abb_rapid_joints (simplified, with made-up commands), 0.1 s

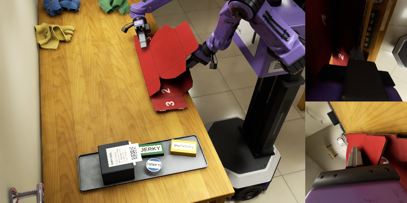R joints 56 67 109 85 -6 -77 -151, 520 -236 60, 6 94 -35, -26 -32 -91, 0. L joints 139 -11 54 130 -104 -57 75, 365 -54 50, 62 -19 -76, -77 1 -63, 2. Torso joints 713. Base. Camera 773 1020 1028, -16 -67 -73, -97 23 0
T_ROB_R: MoveAbsJ [55.7,66.9,109.1,85.2,-6.4,-77.5,-150.5], v10, fine, tool0;
T_ROB_R: g_MoveTo 0.0;
T_ROB_L: MoveAbsJ [139.4,-11.1,54.3,130.0,-104.2,-57.5,75.3], v10, fine, tool0;
T_ROB_L: g_MoveTo 2.5;
Set_torso [712.5];
Set_base [0.0,0.0,0.0];

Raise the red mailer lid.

T_ROB_R: MoveAbsJ [56.9,59.7,109.5,73.0,3.8,-88.7,-145.6], v500, fine, tool0;
T_ROB_L: MoveAbsJ [137.3,-3.7,53.1,124.0,-88.8,-46.1,49.3], v300, fine, tool0;
T_ROB_L: g_MoveTo 0.0;
